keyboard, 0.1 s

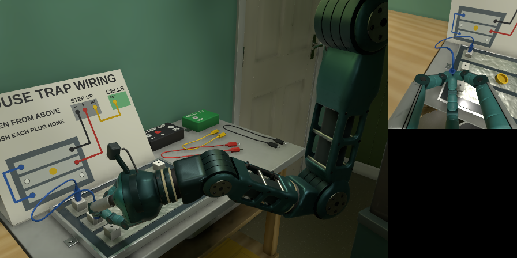R -178 407 540, -73 57 36, 63 38 67, 0, tips 0 -10 151, 10 6 152, -1 1 146. Camera 510, 0 40 92, 100 0 0

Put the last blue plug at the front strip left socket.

> f2 z20
